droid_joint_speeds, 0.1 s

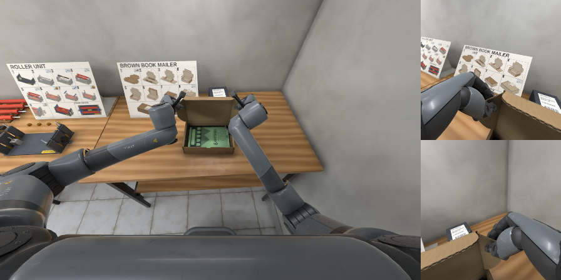R joints 15 12 -25 107 -19 -69 93, 645 -127 195, 53 41 -74, 68 -72 9, 0, tips 16 40 123, 24 53 124, 6 54 124, -13 54 121. L joints 35 53 -56 112 1 -67 134, 648 139 192, 54 -43 -73, -69 -72 -9, 0, tips 16 -40 123, 24 -54 123, 6 -53 125, -13 -53 121. Torso joints 701. Base. Head 0 54. Camera 124 0 646, 59 0 -81, 0 -100 0

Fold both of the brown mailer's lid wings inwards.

[0.05, -0.01, -0.34, -0.14, -0.63, -0.30, 0.90, 1.00, 0.000, 0.000, 0.000, 0.000, 0.000, 0.000, 0.000, 0.000, 0.000, 0.000, 0.000, 0.000, -0.02, -0.39, -0.10, -0.10, -0.47, -0.64, 0.47, 1.00, 0.000, 0.000, 0.000, 0.000, 0.000, 0.000, 0.000, 0.000, 0.000, 0.000, 0.000, 0.000, 0.003, 0.000, 0.000, 0.00, 0.00, 0.00]
